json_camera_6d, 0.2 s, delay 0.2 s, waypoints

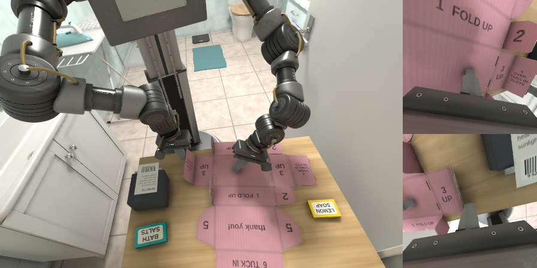R -71 83 707, 23 64 74, -97 11 21, 0. L 132 127 701, -35 67 65, -94 -27 -23, 0. Base. Camera 645, -12 -64 -76
{"right": {"position": [-0.071, 0.083, 0.707], "rotation": [-0.056, 0.764, -0.642, -0.971, 0.109, 0.214], "gripper": 0.000}, "left": {"position": [0.132, 0.127, 0.701], "rotation": [-0.021, 0.689, -0.724, -0.936, -0.268, -0.228], "gripper": 0.000}, "base": [0.000, 0.000, 0.000]}

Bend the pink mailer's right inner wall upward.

{"right": {"position": [-0.102, 0.104, 0.734], "rotation": [-0.056, 0.767, -0.639, -0.928, 0.196, 0.317], "gripper": 0.000}, "left": {"position": [0.131, 0.132, 0.709], "rotation": [-0.028, 0.692, -0.722, -0.936, -0.272, -0.224], "gripper": 0.000}, "base": [0.000, 0.000, 0.000]}
